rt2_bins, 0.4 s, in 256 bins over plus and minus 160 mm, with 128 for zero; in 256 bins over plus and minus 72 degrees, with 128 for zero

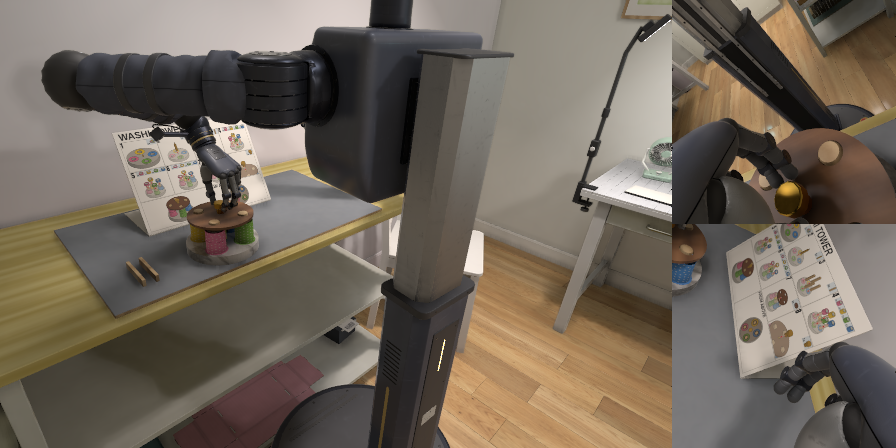R 495 -198 248, 0 0 -100, 52 86 0, 54, tips 15 12 125, 24 81 125, 7 82 126, -10 40 66, -22 40 59. L 382 187 133, 0 0 -100, 96 28 0, 33, tips 15 -23 125, 24 -70 126, 7 -71 125, -10 -41 65, -22 -39 59. Base. Camera -491 569 550, 67 -59 -45, -64 -77 4

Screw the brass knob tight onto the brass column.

0 128 128 128 128 128 128 110 128 128 128 128 128 128 128 128 128 128 128 128 128 128 128 129 129 128 128 128 205 169 128 128 128 128 128 128 128 128 128 128 128 128 128 128 128 128 128 128
